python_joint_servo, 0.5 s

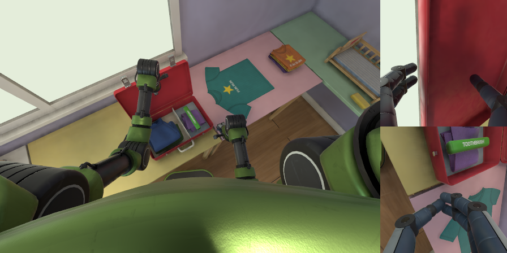R joints 2 -20 110 -3 -97 -18, 388 -211 131, 50 15 -85, 81 24 53, 0, tips 0 -6 144, 12 3 146, -12 3 146. L joints -13 16 93 -3 -105 36, 647 162 281, 65 29 -70, -64 -29 -71, 88, tips 0 53 145, 12 -52 146, -12 -52 146. Torso joints 761. Base. Head -6 69. Camera 89 -6 1001, 36 -4 -93, -10 -100 0
right.servo_j([0.027, -0.345, 1.911, -0.046, -1.701, -0.321])
right.gripper.move(0.000)
right.move_thumb(0.000, -0.006, 0.144)
right.move_index(0.012, 0.003, 0.146)
right.move_middle(-0.012, 0.003, 0.146)
left.servo_j([-0.221, 0.284, 1.616, -0.059, -1.826, 0.630])
left.gripper.move(0.088)
left.move_thumb(0.000, 0.053, 0.145)
left.move_index(0.012, -0.052, 0.146)
left.move_middle(-0.012, -0.052, 0.146)
torso.move(0.761)
base.move(0.000, 0.000, 0.000)
head.move(-0.098, 1.201)

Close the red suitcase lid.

right.move_thumb(0.000, -0.005, 0.144)
right.move_index(0.012, 0.002, 0.146)
right.move_middle(-0.012, 0.002, 0.145)
left.servo_j([-0.219, 0.278, 1.562, -0.058, -1.767, 0.632])
head.move(-0.096, 1.200)
